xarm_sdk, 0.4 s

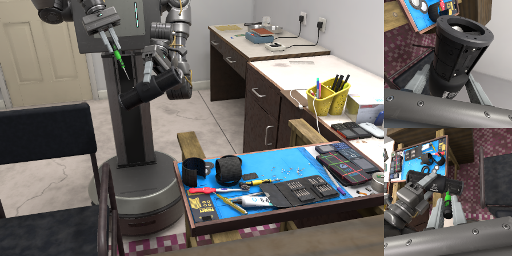R 502 -10 346, 48 33 -81, 24 -94 -24, 16. L 572 99 233, 72 -25 -64, 50 -46 74, 69. Camera 1620 47 611, -88 15 -46, 18 98 -3
right.set_servo_cartesian([502.1, -10.1, 346.2, -163.4, -32.3, 5.1])
right.set_gripper_position(121)
left.set_servo_cartesian([571.7, 99.2, 233.1, 131.2, -11.8, 60.6])
left.set_gripper_position(535)

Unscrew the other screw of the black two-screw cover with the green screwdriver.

right.set_servo_cartesian([485.7, -21.7, 375.9, -158.5, -29.3, -4.7])
right.set_gripper_position(0)
left.set_servo_cartesian([591.3, 126.8, 209.3, 131.9, -10.2, 60.9])
left.set_gripper_position(389)
